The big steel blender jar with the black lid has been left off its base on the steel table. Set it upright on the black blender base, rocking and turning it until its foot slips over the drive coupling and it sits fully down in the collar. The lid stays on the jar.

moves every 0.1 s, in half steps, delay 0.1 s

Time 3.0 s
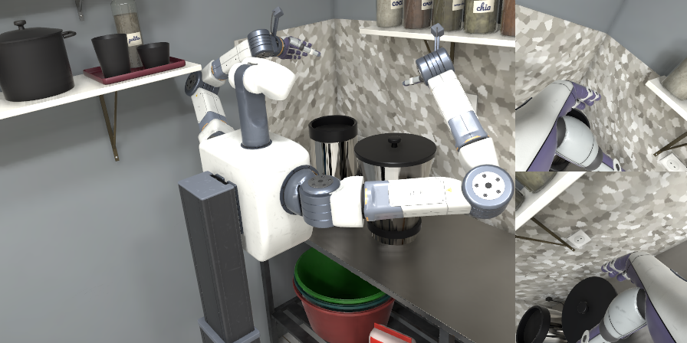C524 R606598583470542586594529518096t515488623i521606624m504606625r487607622l472604602e605626476 L535578655590540516516504401096t515512623i521394624m504394625r487393622l472396602e439601665

hold
Lt507496501i500497499m500499500
Lt537474501i501491496m500491499r500496499
Lt558443487i503475486m500478495r499487495l497496497
Lt552417467i505469479m500461482r497472485l494491493
Lt513410453i505469475m500464479r495469480l490484486
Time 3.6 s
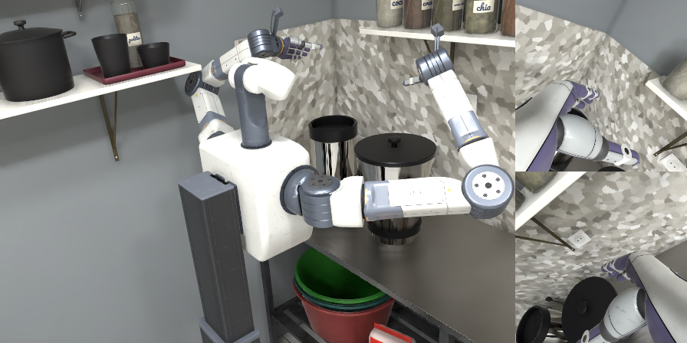C524 R606597583470542586594529518096t515488623i521606624m504606625r487607622l472604602e605626476 L535578655590540516516504401091t549491624i522386621m504384624r487389620l471395602e439601665

Lt487436462m500480487l491484485
Li501494493m500490492r498488488l493487486
Lt487489495i500499498m501496496l497494493
Lt493496499r500497497l498496495
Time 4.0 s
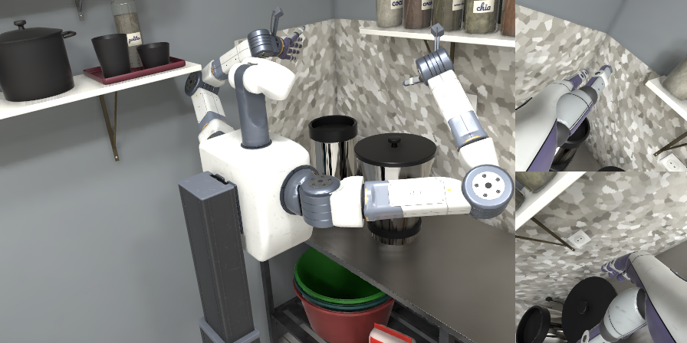C524 R606598583470542586594529518096t515488623i521606624m504606625r487607622l472604602e605626476 L535578655590540516516504401034t563402577i527356597m504350606r483358600l462381590e439601665

Rt507504501i500503499m500501500 Lt495497500i500500499m500498497l499498497
Rt537527501i501509496m500509499r500504499 Lt496498499i500500499m500497497
Rt558557487i503525486m500522495r499513495l497504497 Lt498498498l499498497
Rt552583467i505531479m500539482r497528485l494509493 Lt501500499i500499499l499498497
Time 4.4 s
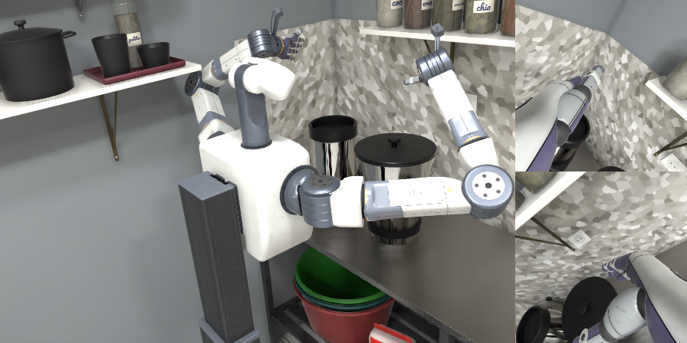C524 R606598583470542586594529518096t525493625i521608623m504608625r487607621l472604602e605626476 L535578655590540516516504401028t557397576i526360602m504348604r483355597l461379588e439601665

Rt513589453i505531475m500536479r495531480l490516486 Lt499499499i501495494m500498498
Rt487564462l490516485 Lm500500499
Ri501506493m501510491r498511489l493513486 Lm500500499
Rt487513492i500501498r499505494l497506493 Lm500499498
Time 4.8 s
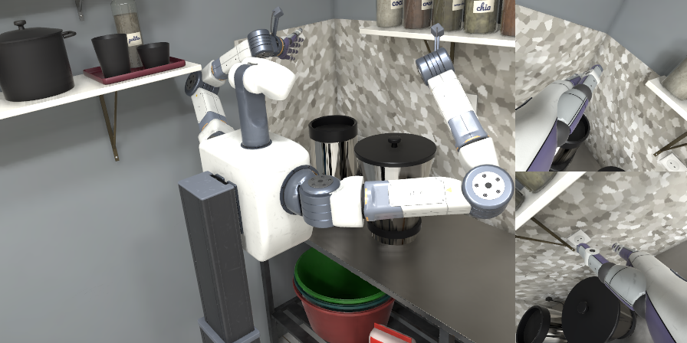C524 R606598583470542586594529518041t571590583i527643598m504650605r483640603l464616593e605626476 L535578655590540516516504401029t556396574i526359600m504346601r483355597l460379588e439601665

Rt492506497 Lm500499498
R500516503502500501500t495503499l499502497 L505520497498500499500m500498497
R501542508504498501500r500501500 L513554490498502496500
R502566514507498501500 L521580486498504493500
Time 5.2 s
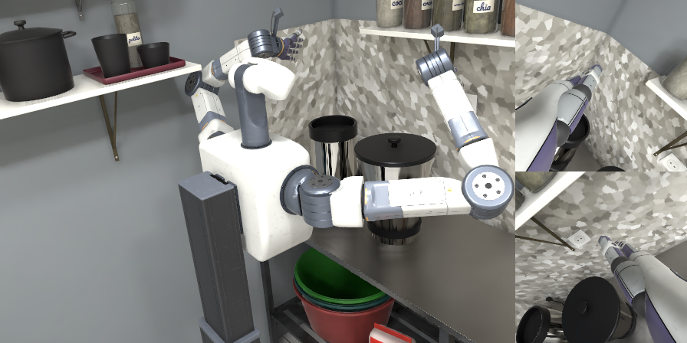C524 R606599584470542586594530518030t557604574i527643597m505653602r482644597l461621588e605627476 L536580655590540516516503401027t556396574i527359600m504349605r483355597l460379588e439602666

R503582518509498502500 L528594487496504492500i500500499
R502590520510496503500 L543594494495506491500e507530511
R502592520510496503500 L560588505495506491500e521524512
R501590518510498503500 L569584509495506491500i500496495e533524513
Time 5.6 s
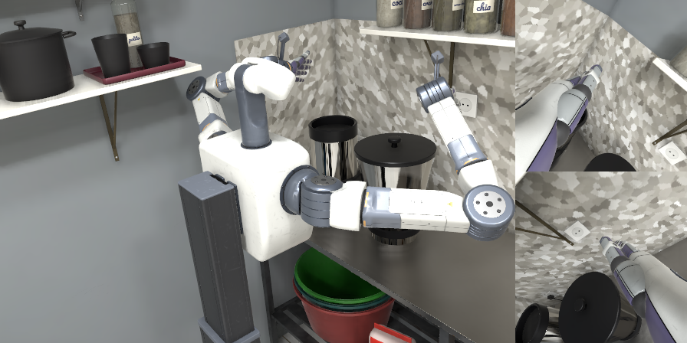C524 R606615587468536587593529522029t556604575i527644596m505653602r482645597l461620588e603637471 L542598653593534512513500401026t555396574i526361602m504349605r483355597l460379588e439609668

R502584517510498503500 L568586511495504491500e537526514
R502578517509498502500 L559592509495504491500e536530513
R502570514509498502500 L552596503495504491500e537540514
R500566513508498503500 L541596500496504492500e536548513
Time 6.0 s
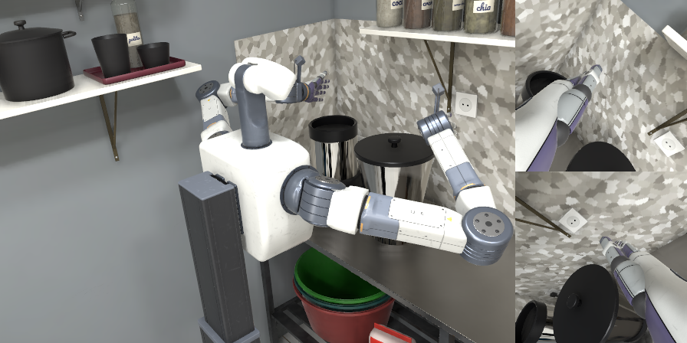C524 R606631591465530589592529526029t556604575i527644596m505653602r482645598l461620588e601648467 L555614654595529508509496401027t555396574i526360601m504349605r483355597l460379588e447615671

R501558511508498503500 L531590496496504492500e528564512
R501552511507498501500 L523584493495504493500e525588510
R501554511507498501500e492518497 L516588490495504493500e519606505
R500554513508498503500e490530497 L510590487496504492500e510610497
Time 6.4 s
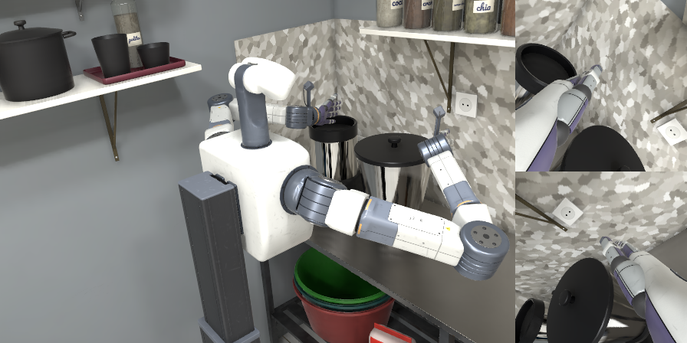C524 R607646594463523590591529530029t556604575i527644596m505653602r482645598l461620588e598655465 L564636653597523503505492400027t555396574i526359601m504349605r483355597l460379588e453629674

R501554511508498503500 L503592480496504492500e499614489
R501558511509498502500 L497592475496504492500e492616478
R503562512512498502500 L490592471495504491500e475616470
R500566513512496504500 L484586469494506488500e461612459
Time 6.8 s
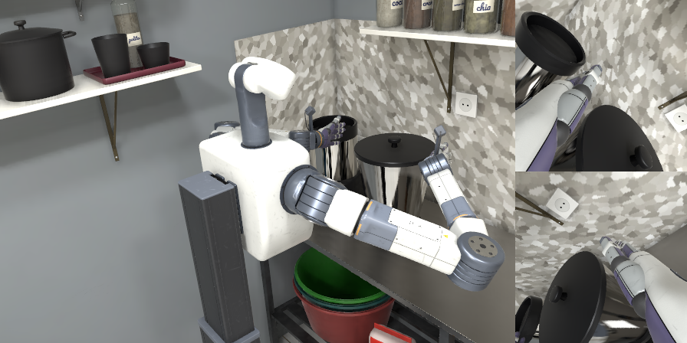C524 R607658597461517590590529533029t556604575i527644596m505653602r482645598l461620588e596661464 L565656649599517500502489401027t555396574i526359601m504349605r483355597l460379588e454653672

R502570514512496504500 L478582467493506487500e450610447
R503570515513496503500 L475574467493506487500e441608435
R503570515515496504500 L476566469491508485500e436602423
R504574514516496505500 L482566471491510483500e432600405
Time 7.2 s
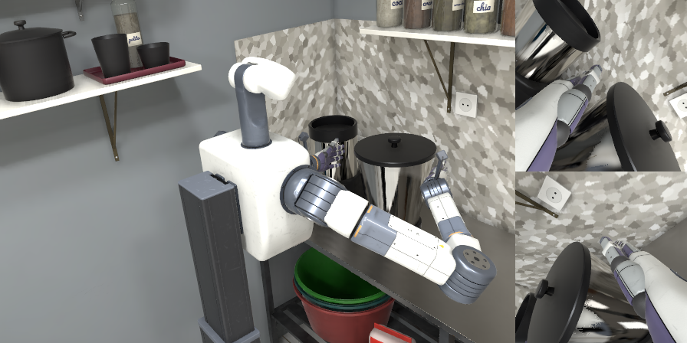C524 R607672600458508590588527539029t556604575i527644596m505653602r482645598l461620588e593670466 L561672642600508494496485401027t555396574i526359601m504349605r483355597l460379588e444677661

R505578517519494505500 L497576482489510481500e436610375
R508576519522494505500 L509582495489510481500e452608355
R508570522519496505500 L516578505491508483500e474588362
R508550522512498504500 L517558511494504488500e495556397
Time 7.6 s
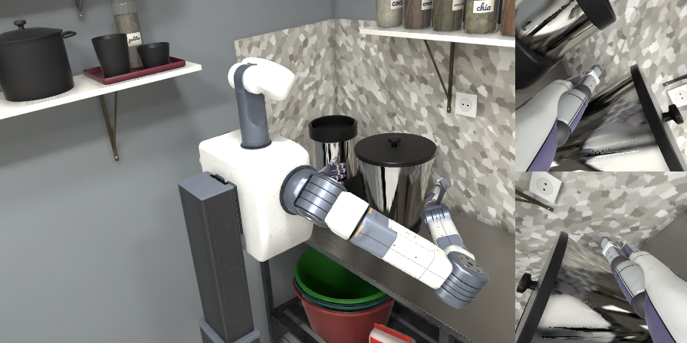C524 R608688603454493588585524546029t556604575i527644596m505653602r482645598l461620588e591676471 L560687638599493486485479403027t555396574i526359601m504349605r483355597l460379588e431699635

R504528514 L509532507497502495500e504528444
R502510504502500501500
hold
R500498500
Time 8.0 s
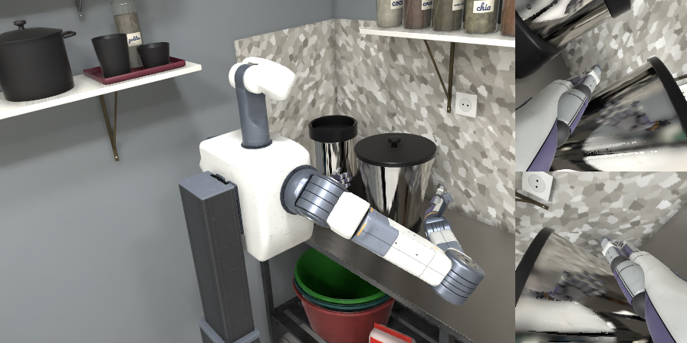C524 R609695606453487587584523549029t556604575i527644596m505653602r482645598l461620588e591678475 L563695639598488484482478404027t555396574i526359601m504349605r483355597l460379588e431707622

R502498507 L508500503
R511500534 L529502521e530512498
R519500563 L554502538e556520494
R521500580498500499500 L569500545e572520496
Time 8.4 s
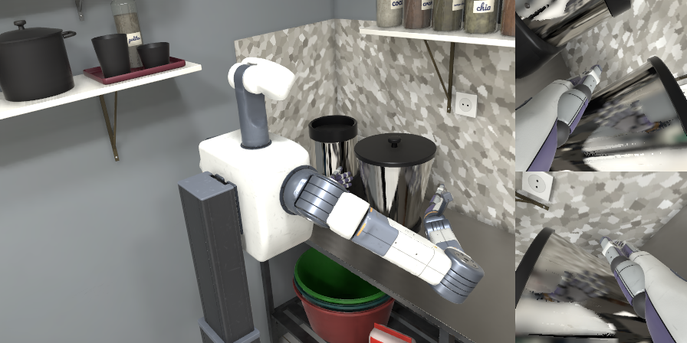C524 R610694609453487587584523549029t556604575i527644596m505653602r482645598l461620588e592678478 L565695641598488484482477404027t555396574i526359601m504349605r483355597l460379588e433708622

R516500582 L573500540497500500500e578518495
R500500571 L568500521e575520483
R482500555 L557500502e566518471
R473498537 L545498485e555516462
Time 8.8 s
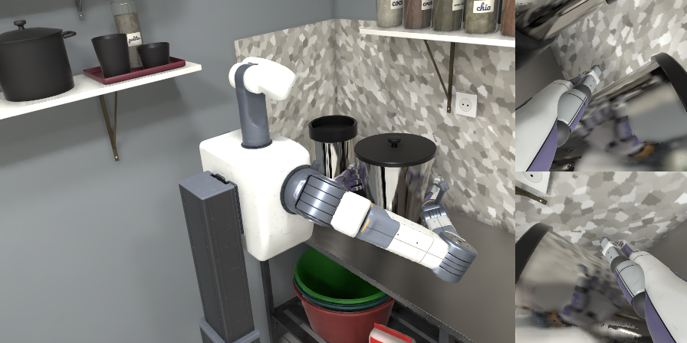C524 R612695626452488587584523549029t556604575i527644596m505653602r482645598l461620588e595678495 L580695649598487484481476405027t555396574i526359601m504349605r483355597l460379588e450712619

R469498526 L536498477e544514461
R471500520 L527500478l500498498
R470500522l499501499 L527500478l499500499
R467498522l498500499 L527498478
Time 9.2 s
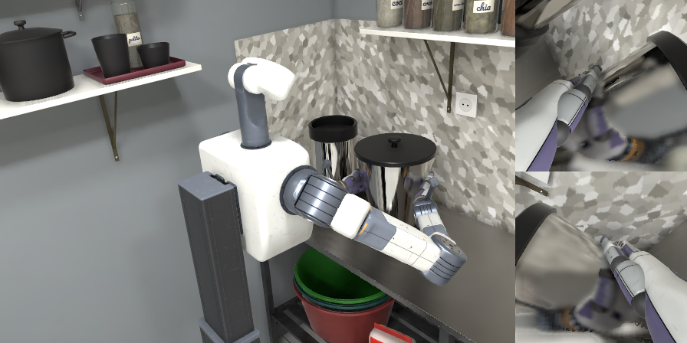C524 R608695631454489588585523547029t556604573i527644596m505653602r482645598l462623585e591684499 L587695646598489486484477404026t555395573i526359601m504349605r483355597l462375583e459715613

R464498523 L526498477i500498497m500498497l497502502
Rl497499500 L526498477i500498496m500498496
R464492523 L524492476t500502504i500498496m500497496l496504503
R464472523t498498504l496498501 L523474475i500498496m499497495l496504503
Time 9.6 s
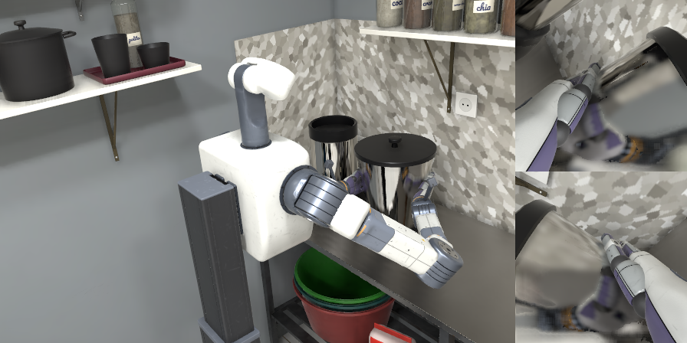C524 R608695632455489589586523546028t557606570i527644596m505653602r482645598l462625583e589685499 L588695646599490487485477404026t556394571i527358599m505349605r483355597l462374582e460715611

R463448521t498498505 L520448475t499502505i500498496m499497495l495504504
R455420518 L514420473t501503505i501498495m500497494l497505504
R445400515t502497506l498497502 L505400468t501503505l498505504
R436388510t501496506l498497501 L496388463t500503505m500498496l499503502
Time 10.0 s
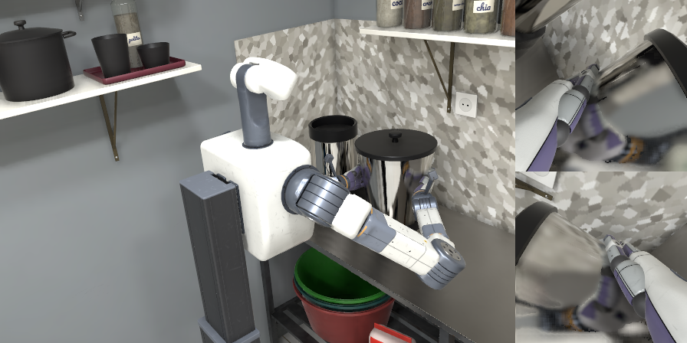C524 R608688632456490589586524546027t553607571i527644596m505653602r482645598l459625582e590686498 L588688647599490487485475404027t553394572i526357598m504347603r483355597l458375582e460714615

R431384509504494498500t502496506l499499500 L491388463502508497500t502504505i500499500m500500501l500503502
R428382510t500495508l500499499e490512525 L489386463i500502504m500502503l501507506e531478548
R427386508502496497500t500495509l501499499e494506531 L486386463t505506506i500502503m500501502r500500499l501505505e536474551
R424386506t500494510l502499501 L481388462501508498500t506506507i500501501l502504505e542472546
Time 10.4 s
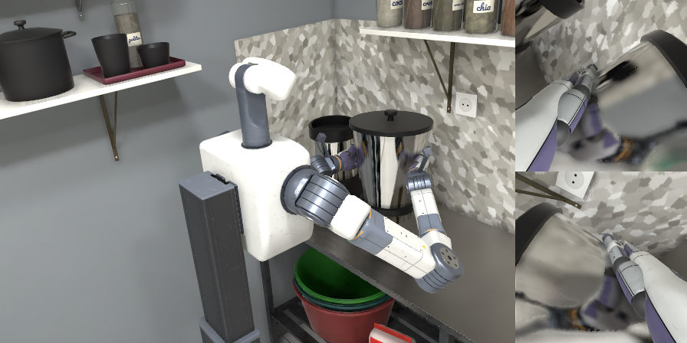C524 R602666630456488589585525546027t555606570i527644596m505653602r482645598l457625581e588687497 L582666644598488487484475404027t551393571i527355595m504346601r483355597l458376582e462711624

R421390503t501495508l502498502 L480388461t505506508r499500500l502503505e549470544
R419390505501496496500t500495508l502498503 L479388463t504506508r500500501e557466548
R420390508 L480390464504510501500t506507508r500500501l501505507
R420390511t500494508l501498503 L481392467t507508508l502505507
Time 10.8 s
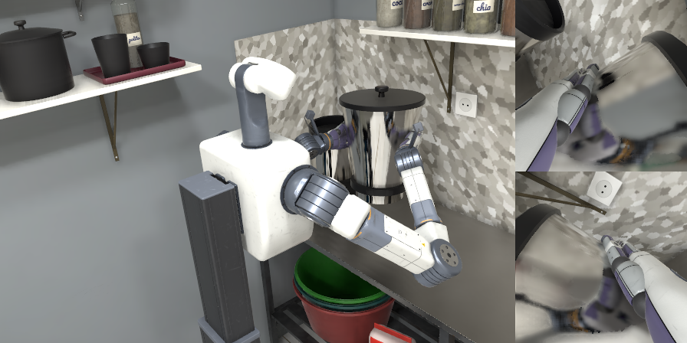C524 R594644627458487590586525544028t555605572i527644596m505653602r482645598l459624581e589686501 L574644641598487486483475405027t553394572i527356596m504346601r482354597l459376582e468705633

R422388515501496496500t500494509l501498504 L482390471t507508509r500501501l502505507e578442549
R424388516 L486390473503510500500t507509509r500502502l502506507e581430552
R425388520t499495508l500497504 L486390476t506509509e580422551
R428398527498494496500t498495508 L490400484504510501500t506509509r500500499l501506507e572420544
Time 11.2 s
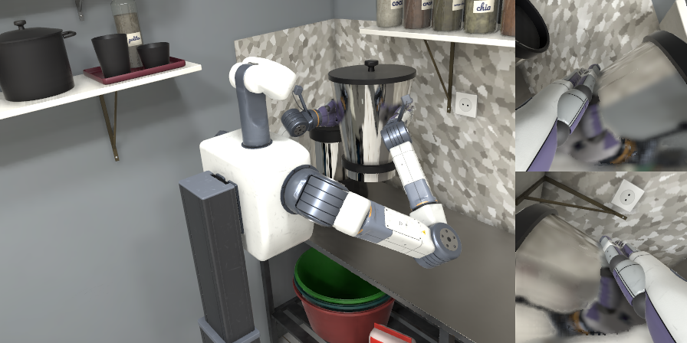C524 R586622626460487590587525543030t557603574i527644596m505653602r482645598l461625582e592679512 L566622641598487485482475405029t554395573i527356596m504346601r483355598l460376583e480694644

R429408535498496496500l499497504 L491406493504512501500t507509509r500499499e547416550
R430430546l499496505e505434578 L490428503t508510510e518432545
R432450553t495498507e507430559 L491448508t508510510l498507507
R444474542t494498507l498496505e504452537 L502472497t507510510l497507507
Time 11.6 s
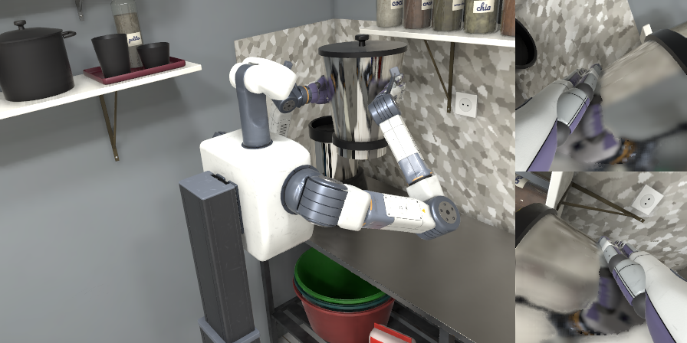C524 R579603629461486591588525541031t558602575i527644596m505653602r482645598l461625583e595666525 L560604644598487483480475405030t557396573i527356596m504346601r483355597l463376584e487679655

Rl498496505 Lt504509511
Rt497497506l500496505 Lt503509510l496507508
R462498516l501495505 Lt503509511
Rl501496505 Ll497508508
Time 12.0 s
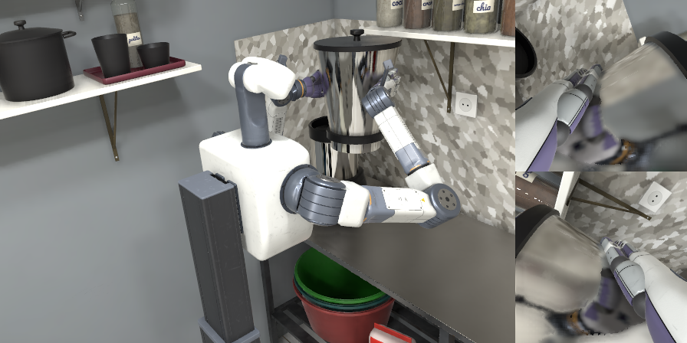C524 R577600632461487591588525541029t554604575i527644596m505653602r482645598l459624584e596662527 L557601648598487483480475405030t556396574i527356596m504346601r483355597l461376583e486677657

R457496522499492494500l501495506 Lt505509510l497508508
Lt504509510
Rt498497506 Ll498508508
Rl501495506 B500502502
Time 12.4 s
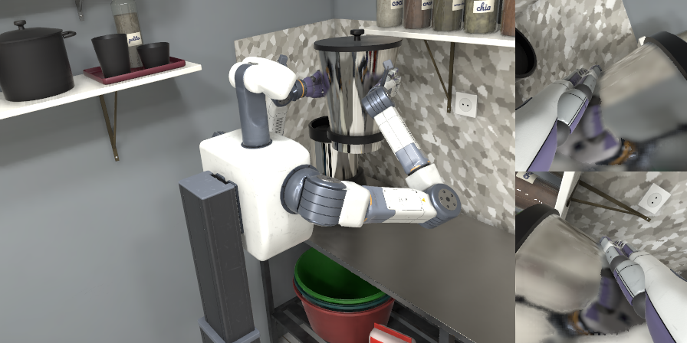C524 R577601632462487592588524540030t556604575i527644596m505653602r482645598l459624584e597661527 L557601648598487483481475405030t555396574i527356596m504346601r483355597l459377584e486677657

B500503505
Rl501494506 Lt505509510l499508508 B500505507
Rt497497506l502492508 B500506508
Rl502493507 Ll499509509 B500507509
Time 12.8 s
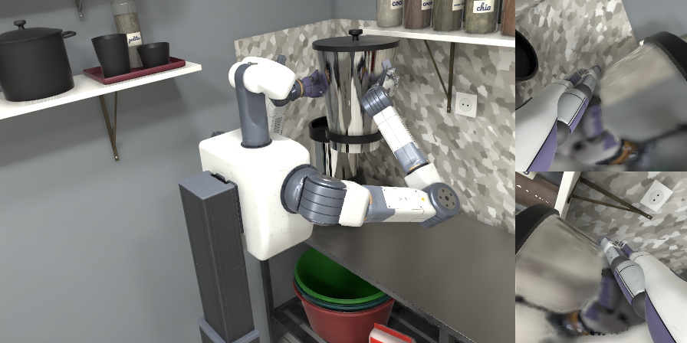C524 R576601634461487591588524541030t556603575i527644596m505653602r482645598l459623585e596661529 L555601649598487485482475405030t555396574i527356596m504346601r483355597l459377584e483677658

Rt497498506l501495504 B500508511
Rl501495505 Lt505509509 B500509512
B501509512
Rl502496505 Lt506510509l500508509 B501510513
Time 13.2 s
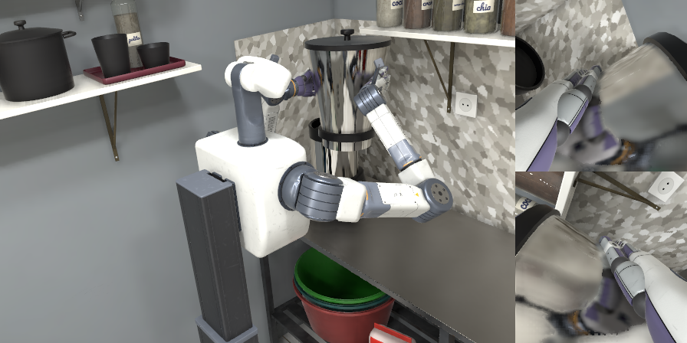C524 R570600640458487590587524544029t556604574i527644596m505653602r482645598l459622585e594661536 L549601655598487488485475404030t554396575i527356596m504346601r483355597l459377585e477677661

Rl503495506 Lt506509509 B500510514
Rl502495505 L523496472t507510509l500509509 B500510514
Rt499496507 Lt508510508l499508508 B501510514
Lt507509508l499508508 B501510513
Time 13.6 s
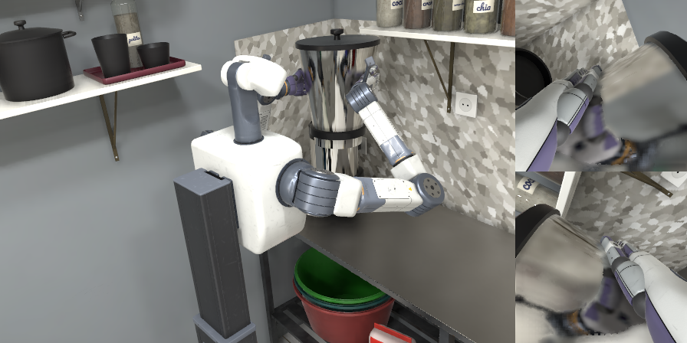C524 R563600648454487588585524548029t556604574i527644596m505653602r482645598l461623585e591661544 L542601662599488492489475404030t555396575i527356596m504346601r483355597l460376584e470677664

Rt499496507l501494506 Lt508509508l499509509 B501510512
Rt499495508 Lt508509508 B501509511
Lt506508508l498510509 B501507510
Rl501494507 Lt504508508 B501506509
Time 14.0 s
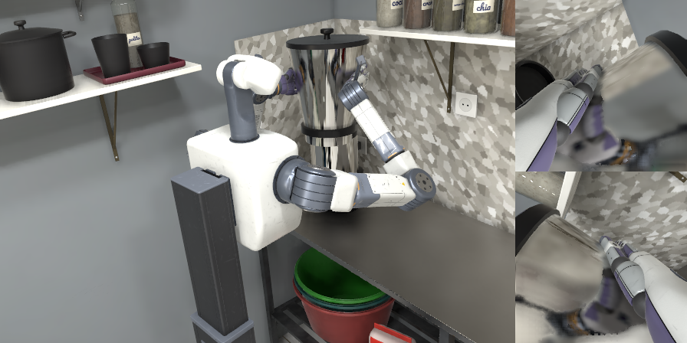C524 R557600655451487586583524551029t557604574i527644596m505653602r482645598l461623585e589661552 L535601668599488496493475403030t556396574i527356596m504346601r483355597l461377585e463677668

Rt497496507 Lt503507508l497510509 B500505508
Rt497497506 B500504506
Rl500495505 B501503504
Rl499495505 Lt503506508l497510510
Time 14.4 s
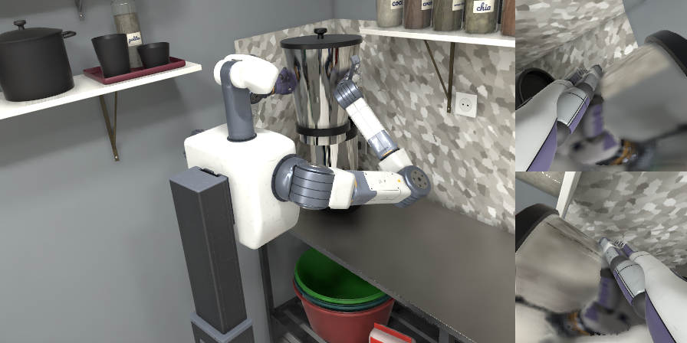C524 R552601658449487585582524553030t556603576i527644596m505653602r482645598l462623586e587661557 L530601671599487498495475403030t555396574i527356596m504346601r483355597l461377585e458677670

Rt498497505 Lt502506508
Rt498498505 Lt500505508
Rl499495505 Lt498505508l499510509
Rt497498505l498495506 Lt498504508
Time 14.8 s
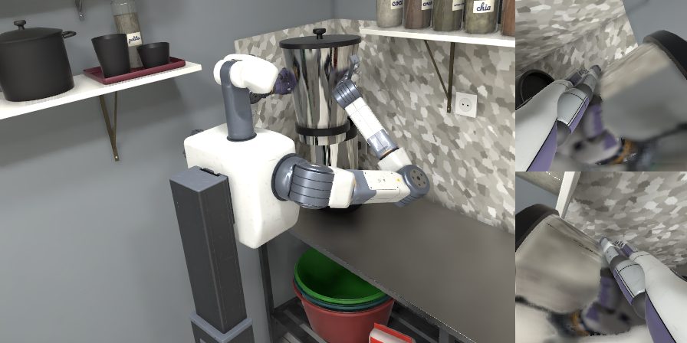C524 R552601659449488585581524553030t556603575i527644596m505653602r482645598l461623585e587661558 L530601672599488498495475403029t554395574i527356596m504346601r483355597l458377585e458677670

Rt497498505 Lt498505508
Rt499497505 Lt498505508l501509509
Rt500495507l501495506 Lt498505508l502510510
Rt501495507l501494506 Lt496504508l502510510
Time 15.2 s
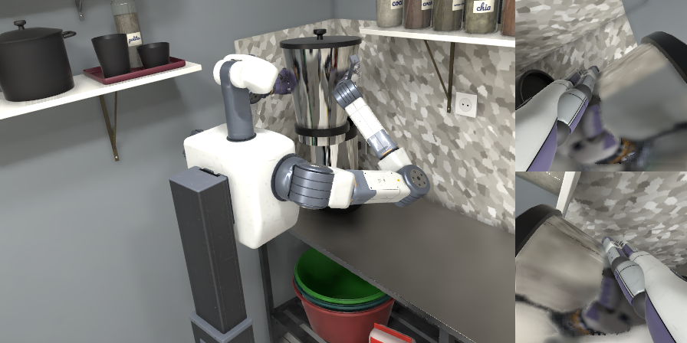C524 R552601659449488585581524553028t553605573i527644596m505653602r482645598l459623585e587661558 L530601672599488498495476403028t551394573i527356596m504346601r483355597l457378585e458677670

R457494510l501495505 Ll503510510
Rt500496506 Lt495504508
Rl500495505
Rt499496506l500494506 Ll504509510
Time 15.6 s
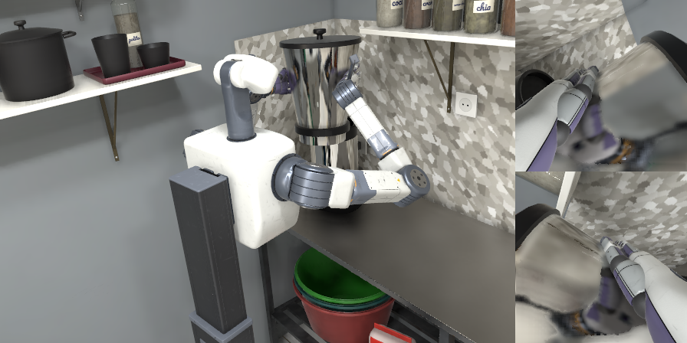C524 R552601659449488585581524553029t555604574i527644596m505653602r482645598l461624584e587661558 L530601671599488498495476403028t551394573i527356596m504346601r483355597l457378585e458677670

R455496525t498497507l499494506e492482524 L523498487501510499500
R452494548500492494500t500496507e498456530 L521498511502510496500t496504509l505509510
R449494572499492490500t500496506l499493506e500432535 L519498535502510493500l505509510
R449496592499490487500t498497506l500494506e497424538 L519500553502512490500l506509509
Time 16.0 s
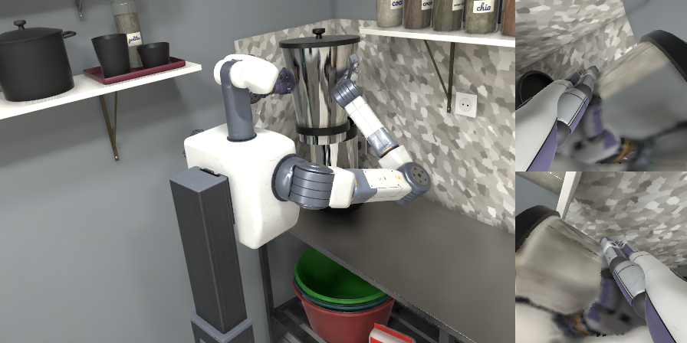C524 R552600662449488585582523553030t556604574i527644596m505653602r482645598l460623585e588658559 L530601675599487498495475403028t550394573i527356596m504346601r483355598l457378585e456678670

R454498606499490487500l501494506e481434553 L524502567503510489500t498505509l506508509
R459498609500492489500t499496507l500495506e464454567 L531502572503510489500t499506509l507508509
R468498609502494490500 L540500572503510489500l506508508
R473498607500492492500l501494506 L546498570502510490500t499506509l506508508
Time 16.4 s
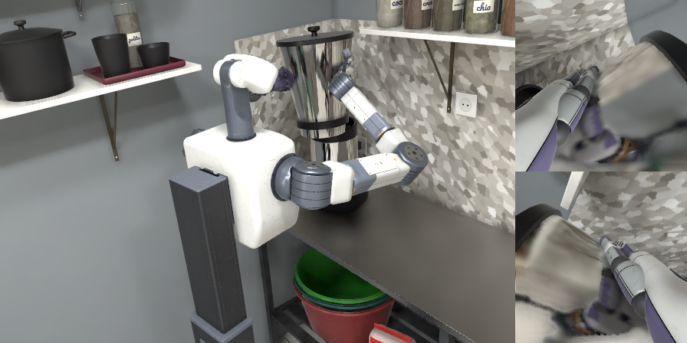C524 R551600678448492585583518553029t556604574i527644596m505653602r482645598l459623585e587646566 L529602691598482497493476403028t551394574i527356596m504346601r483355598l459378586e449683668

R478500600499492493500 L550496563503508492500t499506509l505508508
R482498593499494493500l501494506 L555496553t498506509l504508508
R483498581500494494500t498497505l501494506e453454552 L556494543503508494500l503508508
R483498570l501494507e460442540 L555492533t497505509l502508508e528488504
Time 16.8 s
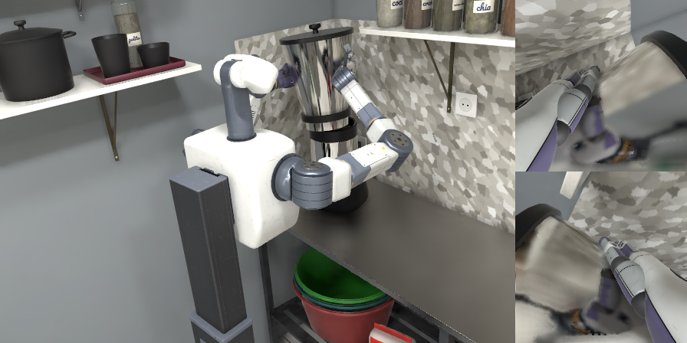C524 R557601700447494585584514553030t556603575i527644596m505653602r482645598l460622586e579639576 L534604713597477496491477403029t552395574i527356596m504346601r483355598l462378586e450682668

R481496559e465434533 L553490522t496504509e532480508
R477494549t499497505l501495506e465438530 L549490509503508497500t495504509l501508507e529482508
R470492536t498498505l501495505e467454523 L543488496t496505508l501507507
R460490521t498498504 L535488484t498505508
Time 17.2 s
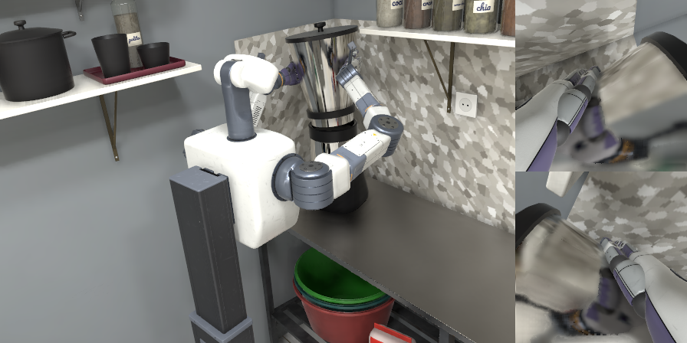C524 R563602712448494585584514553030t554604575i527644596m505653602r482645598l460622586e575629580 L540605724597476496491477403029t552395575i527356596m504346601r483355598l462378586e454678670

Rt500498504 Lt500506508l501507507
Lt498505508l501507507
Rt501497504
Rl502496504 Ll501506506
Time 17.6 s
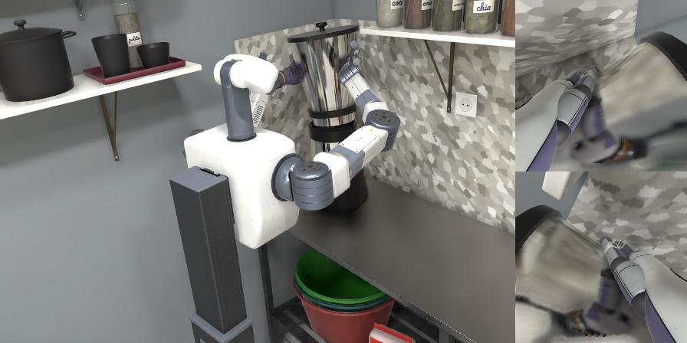C524 R564602713448494585584514552029t555604575i527644596m505653602r482645598l459622586e574626581 L541605726597475497491477403029t551395574i527356596m504346601r483355598l461378586e455678670

Rt501496505
Rt501497504 Lt498505508
hold
R453492508502492496500 Ll501505506
R457494513506492495500 L528488477509508497500t497504508
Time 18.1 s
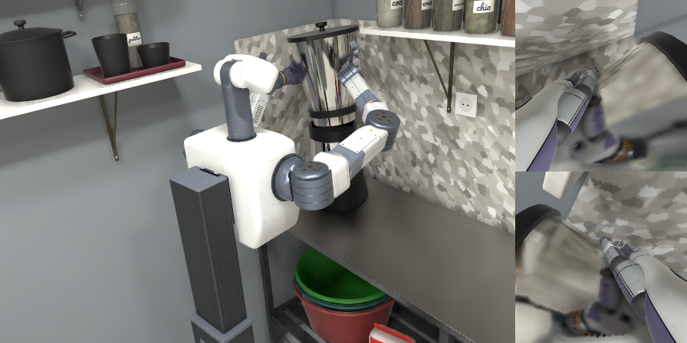C524 R564602713448495585584514552029t555604575i527644596m505653602r482645598l461623585e574626581 L541605726597475497491477403028t550395574i527356596m504346601r483355598l460378586e455678670

R458498517509490492500e478498518 L532492481512508495500l501505505
R460510518509490492500e481496515 L532504481512508495500l502505505
R457518515507492493500e484500515 L530514480t498505508
R453522511e485508514 L528518477506508497500t499505508
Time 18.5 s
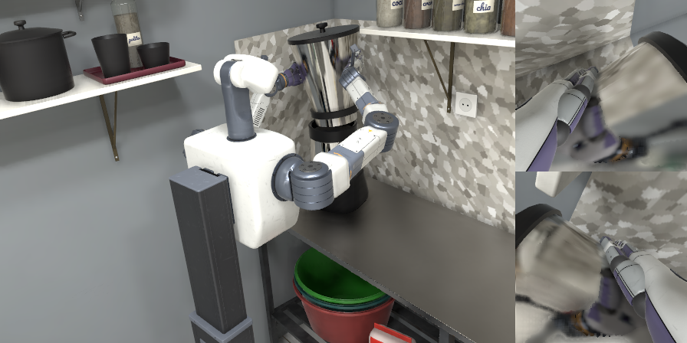C524 R565604715447492585584509553029t555604574i527644596m505653602r482645598l461622586e573627581 L543606727596473495490482402028t549394574i527356596m504346601r483355598l460378586e455679669

R449518509e484508515 L522514474t500506508
R442510511500494497500e480508516 L515506475504512499500t501506508
R433502513502496496500e475504517 L508498482t501506508l502504504
R427504516500496497500 L503498486503514500500
